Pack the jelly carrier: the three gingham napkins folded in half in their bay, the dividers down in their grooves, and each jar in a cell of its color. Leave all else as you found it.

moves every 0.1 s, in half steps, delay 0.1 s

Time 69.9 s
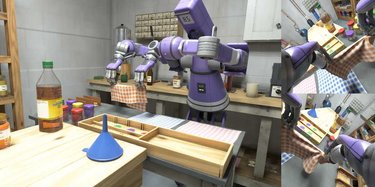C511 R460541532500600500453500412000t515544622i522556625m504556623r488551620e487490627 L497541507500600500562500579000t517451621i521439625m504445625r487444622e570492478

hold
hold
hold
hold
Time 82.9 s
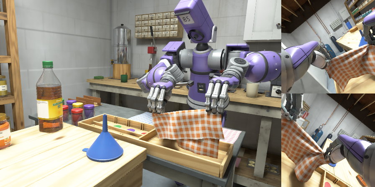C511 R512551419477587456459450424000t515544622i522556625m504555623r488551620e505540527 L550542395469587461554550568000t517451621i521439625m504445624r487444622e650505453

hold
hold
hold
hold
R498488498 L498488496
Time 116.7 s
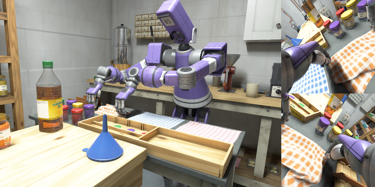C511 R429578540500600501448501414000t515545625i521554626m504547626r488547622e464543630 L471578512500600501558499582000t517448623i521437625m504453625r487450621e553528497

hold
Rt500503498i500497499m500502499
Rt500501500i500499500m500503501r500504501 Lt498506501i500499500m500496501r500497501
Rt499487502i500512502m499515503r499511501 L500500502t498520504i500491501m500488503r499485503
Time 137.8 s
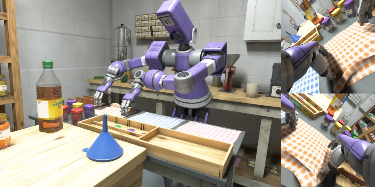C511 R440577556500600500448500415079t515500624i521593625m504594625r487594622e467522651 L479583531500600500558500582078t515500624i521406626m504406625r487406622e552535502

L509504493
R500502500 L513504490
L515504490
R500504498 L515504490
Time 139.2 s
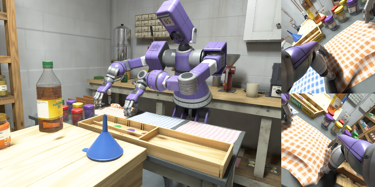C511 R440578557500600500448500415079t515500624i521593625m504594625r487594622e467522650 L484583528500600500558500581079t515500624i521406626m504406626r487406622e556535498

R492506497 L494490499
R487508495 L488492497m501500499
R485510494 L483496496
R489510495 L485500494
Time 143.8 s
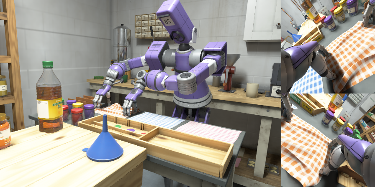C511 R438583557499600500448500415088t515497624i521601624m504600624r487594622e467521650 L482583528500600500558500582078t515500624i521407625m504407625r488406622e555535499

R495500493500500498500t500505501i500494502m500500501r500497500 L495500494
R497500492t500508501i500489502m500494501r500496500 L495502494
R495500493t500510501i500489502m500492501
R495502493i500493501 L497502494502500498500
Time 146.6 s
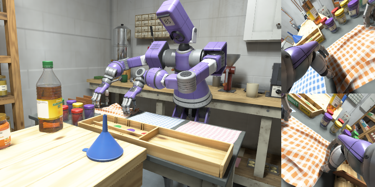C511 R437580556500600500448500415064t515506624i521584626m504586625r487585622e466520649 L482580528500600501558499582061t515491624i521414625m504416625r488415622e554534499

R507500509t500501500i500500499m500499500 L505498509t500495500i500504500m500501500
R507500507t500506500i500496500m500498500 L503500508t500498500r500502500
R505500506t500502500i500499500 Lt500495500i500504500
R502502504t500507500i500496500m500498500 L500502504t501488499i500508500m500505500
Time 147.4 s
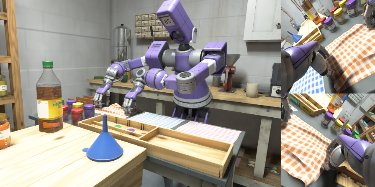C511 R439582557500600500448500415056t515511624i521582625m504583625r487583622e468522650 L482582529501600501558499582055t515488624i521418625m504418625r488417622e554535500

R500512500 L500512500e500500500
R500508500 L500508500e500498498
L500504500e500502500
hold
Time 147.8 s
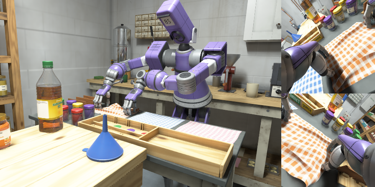C511 R439583557500600500448500415057t515511624i521582625m504582625r487583622e468523650 L483583529500600500558500582056t515489624i521417625m504417625r488417622e554535500

hold
R502504502t500503500i500497500m500498501r500497500 L502502502t500497500i500503500m500502500r500503500
R502504504t500509500i500492500m500492500r500492500 L502502504t500491500i500509500m500508500r500508500
R503504506t500512500i500488500m500488500r500488500 L502502504t500487500i500512500m500512500r500512500
R503504508t500512500i500488500r500488500 L503502506t500488500i500512500r500512500
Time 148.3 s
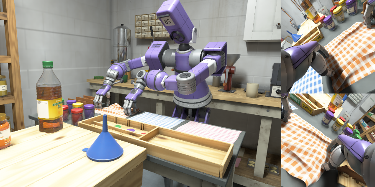C511 R439583557500600500448500415050t515514624i521578625m504581625r487578622e468523651 L483583529500600500558500582048t515484624i521421625m504420625r488421622e554535500

R505504506t500511500i500495500m500490500r500494500 L505502506t501500500i500501500m499500500r500504500
R502504504t500504500i500496500r500496500 L503502506t501496499i500503499m499500500r500504500
R502504504m500499500r500495500 L502502504t501492498i500505499m500502500r500503500
R502504504t501508498i500493499m500498499r500493500 L502502504
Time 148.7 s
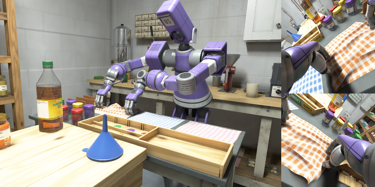C511 R440583559500600500448501415034t515520625i521569625m504569625r487569622e469524652 L483583531500600500558499582036t516477624i521427625m504426625r488430622e554536500

R503504506t501510498i500493499m500497499 L503502506
R503504506 L503502506t500497500i500503500m500503500r500502500
R503504506i500494499r500498500 L503502506m500504499
R505502506t500503500i500495499m500498500r500498500 L503502506t500498500i500503500r500502500
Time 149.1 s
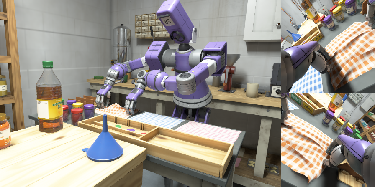C511 R440583559500600500448500415021t516529623i521564625m504566624r487563622e470525652 L484583531500600500558500582023t516469623i521433625m504428625r488433622e554536500

Rt499496501i500504500m500502501r500506500 Lt500498500m500504500r500502500
Ri500506501 Li500504499r500502500
R500502502t499496501i500507501 Lt500498500i500505499m500502500r500502500
Rt499497501i500506501 Lr500502500
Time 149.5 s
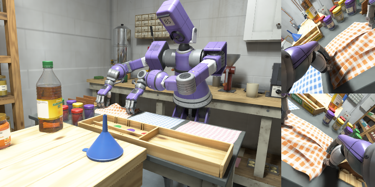C511 R440583560500600500448500415023t515528624i521565625m504567625r487567622e471525653 L484583532500600500558500582019t516467623i521434625m504432625r488436622e554536500

Lt499501500i500501500
R500500500 L500500500r500502500
Rt499497501i501504501
hold
hold
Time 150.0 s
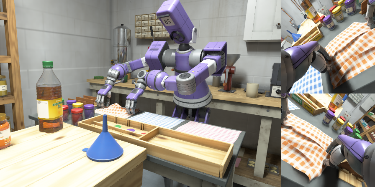C511 R440583560500600500448500415028t515526625i521570626m504568625r487568622e471525653 L484583532501600501558499582018t515468623i521436624m504433624r488438622e554536500

Ri500501500
Rt500498500 Lt500501501
R498504500 L500502500t500502501m500500501
R498504498i501500500 Lt500503501i500499501
Ri500499500 L500504500
Lm500501500r500501500
L500504500500500500500
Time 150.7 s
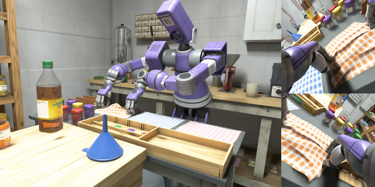C511 R440583560500600500448500415028t515525624i521568625m504568625r487568622e470525653 L484583532500600500558500582021t515471624i521436625m504433625r488439622e554536500

hold
Rt500502500i500498500m500498500r500497500
R498504500t500505500i500495500m500495500r500494500
R498504498
R496504496t500506500i500494500m500495500r500494500
R495504494t500502499i500494500m500495500r500494500
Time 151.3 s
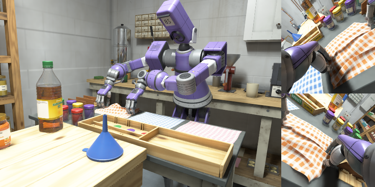C511 R440583559500600501448501415024t515525625i521564626m504563625r487562622e470525652 L484583532500600500558500582021t515471624i521435625m504433625r488439622e554536500

R495504494i500494500m500495500r500494500
R495504494i500494500m500495500r500494499
R495504494i500494500m500495500r500494499
R495504494i500494500m500495500r500494500
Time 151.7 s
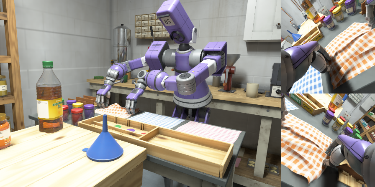C511 R439583558500600500448500415015t515527624i521557626m504557625r487555621e469524651 L484583532500600500558500582021t515471624i521436625m504434625r488439622e554536500

Ri500494500m500495500r500495500
R498502496i500494499m500495500r500495500
Ri500494498m500495500r500495500
Rm500494500r500497500
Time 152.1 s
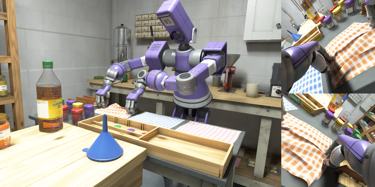C511 R439583557500600500448500415008t515527624i521549625m504551626r487549622e468523650 L484583532500600500558500582021t515471624i521436625m504434625r488439622e554536500

Rt501508499i499497499m500498499
Rt501516497i499494498m501497498
Rt502522494i498490496m501496497
Rt500502501i501500500m500498500
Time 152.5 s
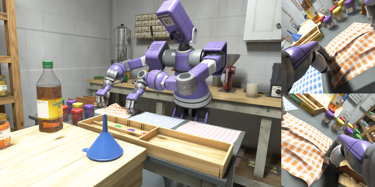C511 R439583557500600500448500415000t515534623i520547625m504547624r487547622e468523650 L484583532500600500558500582021t515471624i521436625m504434625r488439622e554536500

Rt500505499i500498499
Rt502512496i501493497m500497499
Rt502519493i499488495m501495497
hold
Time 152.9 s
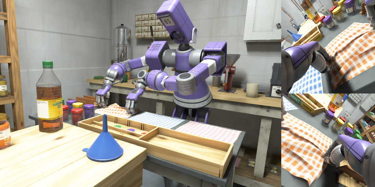C511 R439583557500600500448500415000t515535623i522548625m504546625r487547622e468523650 L484583532500600500558500582021t515471624i521436625m504434625r488439622e554536500

Ri498489495 L498502496504500496500
Rt502519494m500495498 L495502493509500493500
L493502489513500490500
Ri497488495m500494498 L492500487513500490500t500503501i500496501m500498501r500493500
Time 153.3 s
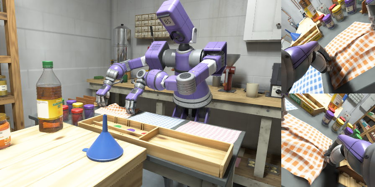C511 R439583557500600500448500415000t515537624i522548625m504547625r487547622e468523650 L484583531504600505558493581020t515471624i521437625m504435625r488439622e554536500

L490500485511500493500i500494501m500497501
Rt502518493 L490502485507500495500t500503500i500493501m500497501
Rt502519493 L490502487i501494501
L490502485i501493501
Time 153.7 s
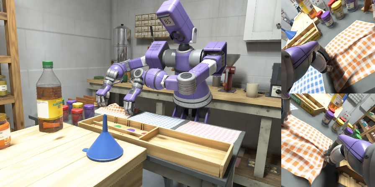C511 R439583557500600500448500415000t515537624i524548625m504546625r487547622e468523650 L482582529508599511558486581024t515474624i521435625m504434625r488432622e554535499

L490502483m500497501
L490502483i500493501
L488504483
L488504481
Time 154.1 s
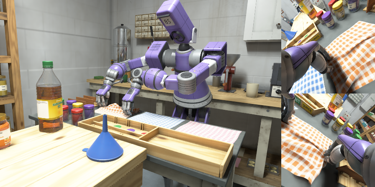C511 R439583557500600500448500415000t515537624i524548625m504546625r487547622e468523650 L480582526508599511558486581026t515474624i521433625m504433625r488432622e554535499

L488504479
L488504479i500494501m499497500
L486504480
L486504480m499497501
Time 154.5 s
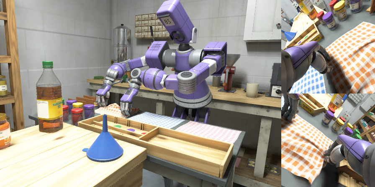C511 R439583557500600500448500415000t515537624i524548625m504546625r487547622e468523650 L478582522508599511558486581026t515474624i521433625m504432625r488432622e554534499

L483504478
L486504480m500498501e496490498
L488504483
L492504487i501493502
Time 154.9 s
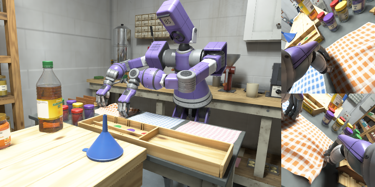C511 R439583557500600500448500415000t515537624i524548625m504546625r487547622e468523650 L475582519508599511558487581026t515474624i521433625m504432625r488432622e553532499

L495504493
hold
Lm501498501
hold
Rt502518494i496489495 L500502498i500492501m501499501
R498498500t501517494 L500496498i500491501m500499501
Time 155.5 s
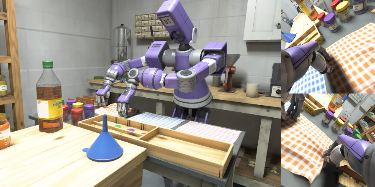C511 R439583557500600500448500415000t515537624i524548625m504546625r487547622e468523650 L475582518508599511558487581026t515474624i521433625m504431625r488432622e553532499

R498494500t501516494i497490495m500495497 L500490500498500500500
R500492500t502515495 L500484502m500501500
R500494500i498489495 L500486502498500502500i500504499
Rt502514495i497490496 L500492502i500507499m500502499
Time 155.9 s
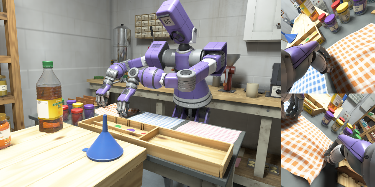C511 R439582557500600500448500415000t515537624i524548625m503547625r487547622e468523651 L475580518507599510558487581031t515474624i521425626m504431626r488432622e553531498

Rm502496498 L500498500
hold
hold
R500498500 L502500504t500503500i500497500m500496500r500496500
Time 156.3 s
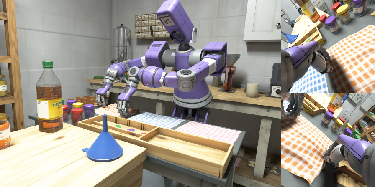C511 R439582557500600500448500415000t515537624i523548625m504547626r487547622e468523651 L475580518507599510558488581027t515474624i521432625m504432625r488432622e553531498

Rt501514495 L507500509498500500500t500509500i500491500m500491500r500490500
R500496500 L512500515496500502500t500514500i500486500m500486500r500487500
R502494500 L512500519496500504500t500514500i500487500m500487500r500487500
R502494500 L514500519496500502500
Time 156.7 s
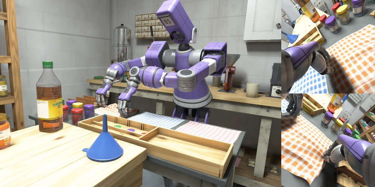C511 R439581557500600500448500415000t515537624i523548625m505547626r487547622e468523651 L476579520506600508558490581047t515484624i521421626m504422625r488422622e554532498

R500496500 L514502519494500503500
R500496500 L512502517
R500496500 L510502515496500502500
L507500511496500502500
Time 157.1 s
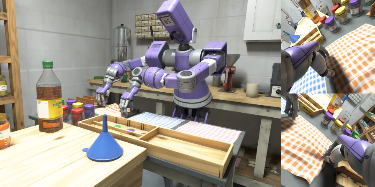C511 R439580557500600500448500415000t515537624i523548625m505547626r487547622e468523651 L479580524504600505558494581059t515491624i521416625m504416625r488416622e554533498

R500498500 L507500511494500503500
R500498500 L505500507494500503500
R500498500 L505502506496500502500
L502504504498500502500
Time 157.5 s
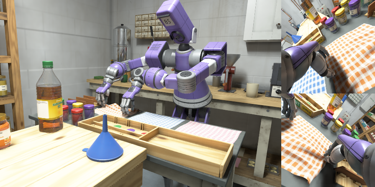C511 R439580557500600500448500415000t515537624i523548625m505547626r487547622e468523651 L480580525501600501558498582060t515491624i521416625m504416625r488416622e554534499

L502506502498500502500
L500512500e500498500
L500516500
L500516500
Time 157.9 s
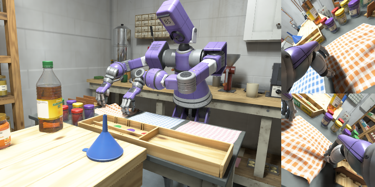C511 R439579557500600500448500415000t515537624i523548625m505547626r487547622e468523651 L480581526500600500558500582060t515491624i521416625m504416625r488416622e554534499

L500512500
L500506500
L500504500
Lm500499500
